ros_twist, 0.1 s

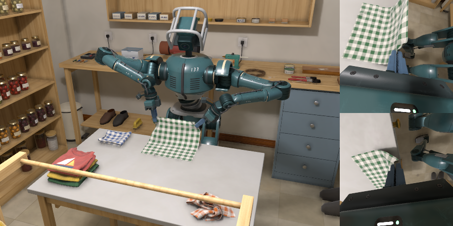R 308 -111 909, 5 17 -98, -100 -1 -5, 2. L 310 128 909, 0 -69 -72, -100 1 -1, 3. Base. Camera 1778 491 1661, -86 -30 -41, -32 95 -2

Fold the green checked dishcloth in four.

right_twist: {linear: {x: 0.038, y: 0.007, z: 0.010}, angular: {x: -0.01, y: 0.18, z: -0.01}}
right_gripper: {position: 0.000}
left_twist: {linear: {x: 0.043, y: 0.003, z: 0.010}, angular: {x: 0.03, y: 0.08, z: 0.00}}
left_gripper: {position: 0.005}
cmd_vel: {linear: {x: 0.000, y: 0.000}, angular: {z: 0.00}}
